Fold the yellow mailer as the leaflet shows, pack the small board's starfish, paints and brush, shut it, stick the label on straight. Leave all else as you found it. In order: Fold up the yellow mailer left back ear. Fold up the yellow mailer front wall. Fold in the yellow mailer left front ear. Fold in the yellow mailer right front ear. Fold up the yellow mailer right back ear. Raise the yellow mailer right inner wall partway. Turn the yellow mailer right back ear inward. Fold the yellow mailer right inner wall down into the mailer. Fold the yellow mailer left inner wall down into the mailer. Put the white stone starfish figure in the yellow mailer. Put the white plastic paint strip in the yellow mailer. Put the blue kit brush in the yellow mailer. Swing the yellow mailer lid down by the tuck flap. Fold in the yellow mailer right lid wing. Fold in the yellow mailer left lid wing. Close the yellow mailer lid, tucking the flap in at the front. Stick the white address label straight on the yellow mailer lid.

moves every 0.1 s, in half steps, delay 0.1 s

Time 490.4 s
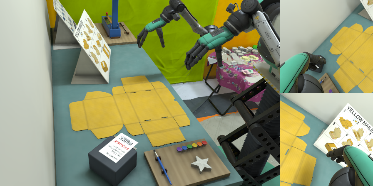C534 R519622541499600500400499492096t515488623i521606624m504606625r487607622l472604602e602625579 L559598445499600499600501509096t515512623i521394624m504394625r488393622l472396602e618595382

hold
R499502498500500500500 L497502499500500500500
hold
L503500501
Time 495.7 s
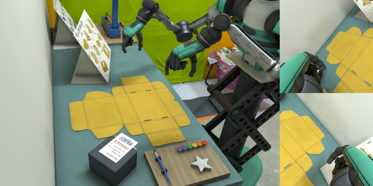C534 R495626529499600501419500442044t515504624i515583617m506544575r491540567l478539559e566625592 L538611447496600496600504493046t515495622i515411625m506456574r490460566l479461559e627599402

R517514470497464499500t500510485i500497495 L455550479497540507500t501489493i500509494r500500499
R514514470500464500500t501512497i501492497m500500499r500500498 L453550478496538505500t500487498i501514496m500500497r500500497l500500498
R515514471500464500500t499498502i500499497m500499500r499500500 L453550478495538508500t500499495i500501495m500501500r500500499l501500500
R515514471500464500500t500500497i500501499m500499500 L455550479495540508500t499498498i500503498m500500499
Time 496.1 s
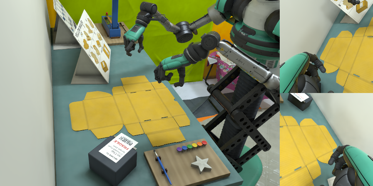C534 R498629523499600500437500422028t516517613i516576609m506544574r490540566l478539559e566625591 L528620442491599495593507465024t516480613i516426615m506456573r490460565l478461558e628603403

R517514470499464498500t500509491i501494496m500500498r500501499l501501499 L455550479494540506500t500489496i501510497m500500498r500500498l500500499
R517512470499464498500t500501494i500501499m500501500r500501500l501500500 L455548479494538506500t500503498i500497497m500500501r500500501l500500501
R517514470500464500500t500498498 L455548479496538505500t501498500i501503497m501500500r500500499l500500499
R515514471498464501500m500500501r500500501l500500501 L455548479496538505500t501506498i500495497m500500502r500500502l500500502
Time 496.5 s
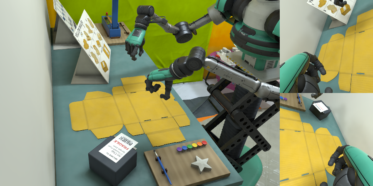C534 R502631517500600500460500408025t516519607i516575607m506544573r490541565l479539559e565624588 L518630438486599495579508439020t516478609i516428610m506457573r490460565l479461559e623606407

R517514470500464500500 L458546479494538506500t500505498i500495498l500500501
R517514470500464500500 L466538484494532506500t500506498
R517512470499464498500 L475528487496522505500
R517512470499464498500 L487516494499512503500
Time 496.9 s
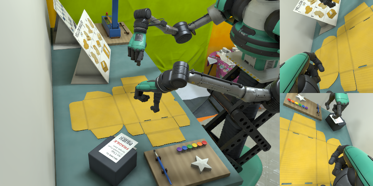C534 R505634510500600500486500401031t516515607i516578607m506544574r490541566l479539560e563623584 L510639434482598496561508421029t516484607i516422607m506457574r490460566l478461560e614608413

R515512471500466500500 L496506498
R514512477500472500500
R509508485500478500500
R503504491
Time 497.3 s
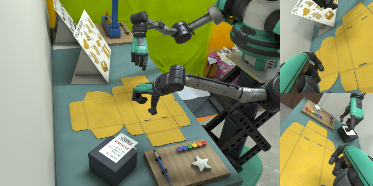C534 R508636505500600500509500400031t516515607i516579607m506544574r490541566l479539560e561621579 L509640434481598497558509419031t516485607i516421607m506457574r490460566l478461560e612608414

hold
R500502500
R501502502
R502508496t499497504i499503505 L497508499
R502532470504500502500t499492511i499508513 L482540502
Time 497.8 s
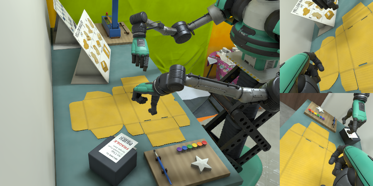C534 R508636504500600500512500401031t516515607i516579607m506544574r490541566l479539560e560620577 L509640434481598497559509419031t516485607i516421607m506457574r490460566l478461560e612608414

R503562446508500502500t499490515i499509517 L467578507
R502586451508500502500t499491512 L460600509
R500598471t500495506i500504505 L464602507498500501500
R502604489t502499502i501502501 L477604501
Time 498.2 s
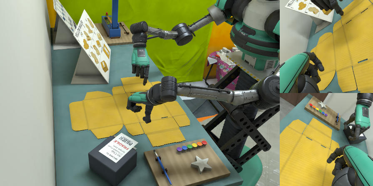C534 R509647496500600505512505401047t515505622i514589624m506544574r490541566l479539560e561622572 L503653435481598498558509419031t516485607i516421607m506457574r490460566l478461560e607611421

R503598498t501499501 L489600498
R501574502 L498580497
R500550500t499499500 L499552498
R502536499 L499526498
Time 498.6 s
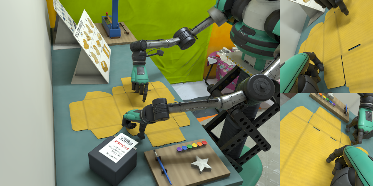C534 R509666495499600505512505401049t516503625i515591625m506544574r490541566l479539560e565626570 L500673435481598497558509419031t516485607i516421607m506457574r490460566l478461560e601615429

R500532500500500500500
R498528501 L500516500499500498500
Ri500501500 L499516498
hold
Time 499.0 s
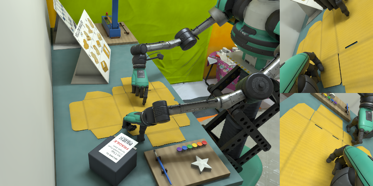C534 R509670495499600503512503401049t515503624i515590625m506544574r490541566l479539560e566627570 L500674435481598496558508419030t515484607i516421607m506457574r490460566l478461560e600614431

Ri500502500
hold
L497512507
Ri499503500 L498508516t502502501
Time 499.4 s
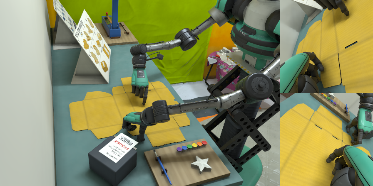C534 R509670495499600501512502401049t515503624i515590625m506544574r490541566l479539560e566628570 L500674435481598495559508419030t515484607i516421607m506457574r490460566l478461560e600614431

L497508521
L498506518504500502500t503501500e509504492
L499500513513502509500
Ri499504500 L500490504521504515500t503500500
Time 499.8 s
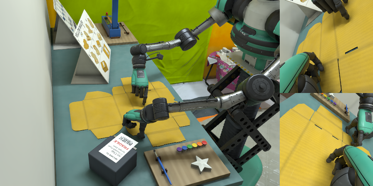C534 R509670495499600501512502401049t515503624i515590625m506544574r490541566l479539560e566628570 L500674438480598497558509419032t515486608i516421607m506457574r490460566l478461560e602615430

L502478503529506519500
L500468504531506523500t503498499
Ri498506500 L497462509529506522500
L494458516524506518500t503497499
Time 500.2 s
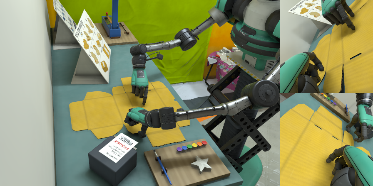C534 R509670494499600501512502401049t515503624i515589625m506544574r490541566l479539560e566627570 L501668439466593516552533421033t516487608i516421607m506457574r490460566l478461560e606619428

L490460528513504509500
Ri499507499 L486468540501500497500t502497499
L480480551489498486500t502497499
Ri499508499 L476490556481496481500
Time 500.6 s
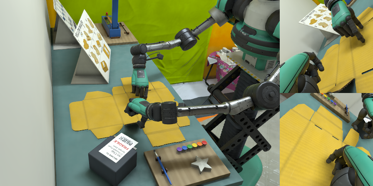C534 R509670494499600502512502401049t515503624i515589626m506544574r490541566l479539560e566627570 L499658444463591521549538422030t516484607i516421607m506457574r490460566l478461560e608619427

L475504561475494480500
L477516560475494480500
Ri499507499 L477530560477494484500t502502501e465480523
L478542557481496486500t502504501
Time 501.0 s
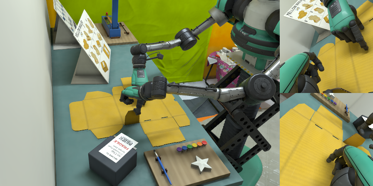C534 R509670495499600502512502401050t515503624i515592626m506544574r490541566l479539560e566627570 L496656456476597503556517419026t516480606i516421607m506457574r490460566l478461560e602615429

L480552551489498490500
L480552544t500504501
Ri499506498 L486558530t499503500
L492562517
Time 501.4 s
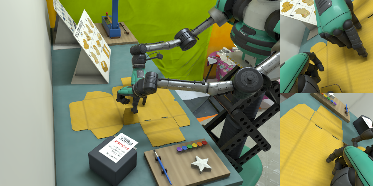C534 R509670495499600501512501401050t515503624i515591626m506544574r490541566l479539560e566628570 L492666466481598496558508419031t518485607i516421607m506457574r490460566l478461560e595613437

L494544506t499501500
Ri498506499 L497512499500496500500t499501500
L500472488502484499500t499500500
L499432477506472498500t499500500
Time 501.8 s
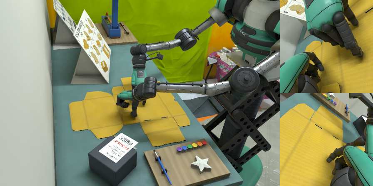C534 R509670495499600502512502401050t515503624i515591625m506544574r490541566l479539560e566628570 L492671467482598496560508420032t516486607i516421607m506457574r490460566l478461560e595615441

L511416469506466498500
Ri498506500 L527426468506464498500t500499500
L552448466508464497500e558496427
L571468466507464496500
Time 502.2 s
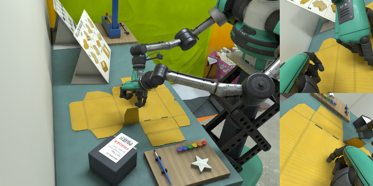C534 R509670495499600502512502401050t515503624i515591625m506544574r490541566l479539560e566628570 L497654461483598495578511438031t516485607i516421607m506457574r490460566l478461560e601614429

L582488476507464496500
L584500491507464496500
L583512511507464496500
L582522528507464496500
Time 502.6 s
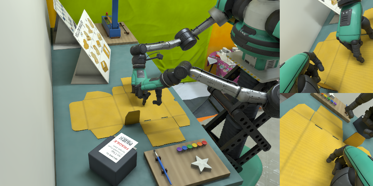C534 R509670495499600501512502401049t515503624i515591626m506544574r490541566l479539560e566627570 L515650458485599495592512462031t516485607i516421607m506457574r490460566l478461560e617616415

L583528537507464496500
L583530539508464495500
L582530538507464493500
L583530537506464494500e533526507
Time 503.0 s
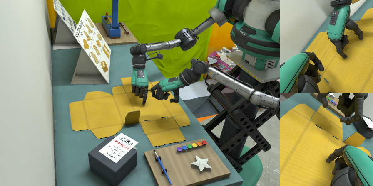C534 R509670495499600501512502401050t515503624i515591626m506544574r490541566l479539560e566627570 L533655466488599497599512487031t516485607i516421607m506457574r490460566l478461560e629621413

L583534537504464495500e531526511
L575542535504466495500
L551566527504476495500
Ri499507499 L527588516
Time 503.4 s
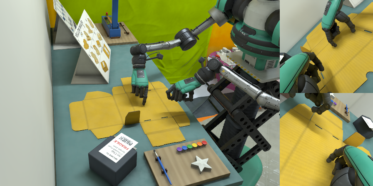C534 R509670495499600502512502401050t515503624i515591626m506544574r490541566l479539560e566628570 L550661473490599498599510512031t516485607i516421607m506457574r490460566l478461560e637627415

L512580507501498497500
L501556502
Ri498507499 L496530498
hold
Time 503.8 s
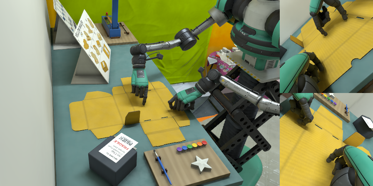C534 R509670495499600502512502401050t515503624i515591626m506544574r490541566l479539560e566628570 L552675475491600498598509515030t516484607i516421607m506457574r490460566l478461560e641631418

L498512497
hold
L497512495
L488512493
L482510490t500501500
L476510489
